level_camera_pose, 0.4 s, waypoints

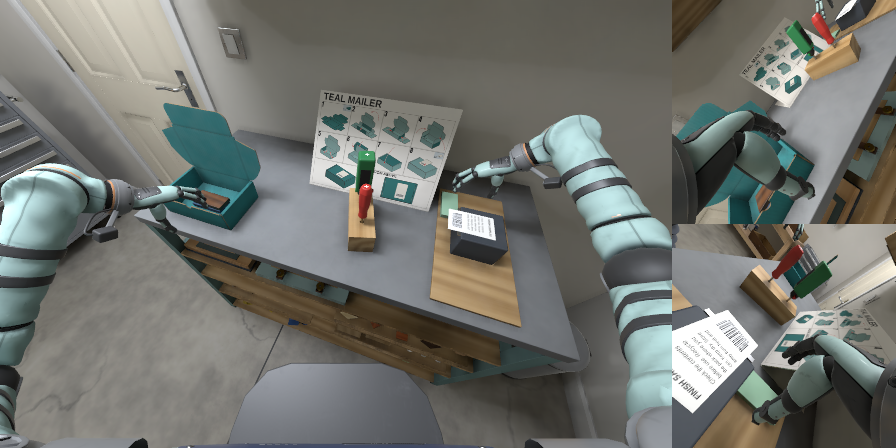R 374 420 454, 2 100 9, -95 -1 32, 76, tips 13 -5 104, 18 83 105, 3 83 105. L -343 394 342, 11 98 14, -63 17 -76, 73, tips 13 3 104, 17 -81 105, 3 -82 105. Base. Head 0 46. Camera 546, 0 78 63, 100 0 0
R594605363502600509405499532076t500500500i500500500m500500500 L414598336511598514437517424073t500500500i500500500m500500500 B500500500 E500500

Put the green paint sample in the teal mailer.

R591616367503599510405500531076 L414598335511598514437517424072m500499500
